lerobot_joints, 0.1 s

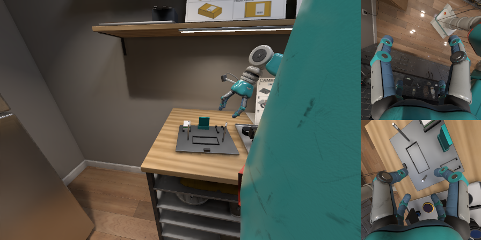R joints -25 44 44 110 71 -98 118, 229 -587 180, 30 19 -93, -64 -68 -35, 70, tips 0 -42 123, 42 0 123, 0 42 123, -42 0 123. L joints 157 90 -123 91 -52 115 -63, 324 425 627, 0 0 -100, 0 -100 0, 126, tips 0 73 123, 73 0 123, 0 -73 123, -73 0 123. Torso joints 665. Base. Head -55 28. Camera 128 -75 387, 51 -72 -47, -82 -57 0
{"right_j1.pos": -25.0, "right_j2.pos": 43.9, "right_j3.pos": 43.7, "right_j4.pos": 109.9, "right_j5.pos": 70.9, "right_j6.pos": -98.3, "right_j7.pos": 117.5, "right_grip.pos": 56, "right_thumb_x.pos": 0.0, "right_thumb_y.pos": -41.6, "right_thumb_z.pos": 123.1, "right_index_x.pos": 42.3, "right_index_y.pos": 0.0, "right_index_z.pos": 122.9, "right_middle_x.pos": 0.0, "right_middle_y.pos": 42.0, "right_middle_z.pos": 122.8, "right_ring_x.pos": -42.1, "right_ring_y.pos": 0.0, "right_ring_z.pos": 122.8, "left_j1.pos": 157.1, "left_j2.pos": 89.8, "left_j3.pos": -122.5, "left_j4.pos": 90.9, "left_j5.pos": -52.4, "left_j6.pos": 115.2, "left_j7.pos": -63.0, "left_grip.pos": 100, "left_thumb_x.pos": 0.0, "left_thumb_y.pos": 72.7, "left_thumb_z.pos": 123.1, "left_index_x.pos": 72.8, "left_index_y.pos": 0.0, "left_index_z.pos": 123.1, "left_middle_x.pos": 0.0, "left_middle_y.pos": -72.8, "left_middle_z.pos": 123.1, "left_ring_x.pos": -72.8, "left_ring_y.pos": 0.0, "left_ring_z.pos": 123.1, "t1.pos": 665.0, "forward.pos": 0.0, "left.pos": 0.0, "turn_left.pos": 0.0, "pan.pos": -55.0, "tilt.pos": 28.1}

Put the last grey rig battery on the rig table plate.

{"right_j1.pos": -37.2, "right_j2.pos": 40.5, "right_j3.pos": 52.0, "right_j4.pos": 113.1, "right_j5.pos": 79.8, "right_j6.pos": -95.9, "right_j7.pos": 105.4, "right_grip.pos": 56, "right_thumb_x.pos": 0.0, "right_thumb_y.pos": -41.4, "right_thumb_z.pos": 123.0, "right_index_x.pos": 42.0, "right_index_y.pos": 0.0, "right_index_z.pos": 122.9, "right_middle_x.pos": 0.0, "right_middle_y.pos": 42.3, "right_middle_z.pos": 122.8, "right_ring_x.pos": -42.1, "right_ring_y.pos": 0.0, "right_ring_z.pos": 122.8, "left_j1.pos": 157.0, "left_j2.pos": 89.9, "left_j3.pos": -122.5, "left_j4.pos": 90.9, "left_j5.pos": -52.5, "left_j6.pos": 115.1, "left_j7.pos": -63.1, "left_grip.pos": 100, "left_thumb_x.pos": 0.0, "left_thumb_y.pos": 72.7, "left_thumb_z.pos": 123.1, "left_index_x.pos": 72.8, "left_index_y.pos": 0.0, "left_index_z.pos": 123.1, "left_middle_x.pos": 0.0, "left_middle_y.pos": -72.8, "left_middle_z.pos": 123.1, "left_ring_x.pos": -72.8, "left_ring_y.pos": 0.0, "left_ring_z.pos": 123.1, "t1.pos": 665.4, "forward.pos": -0.1, "left.pos": 0.0, "turn_left.pos": 0.0, "pan.pos": -55.0, "tilt.pos": 28.1}
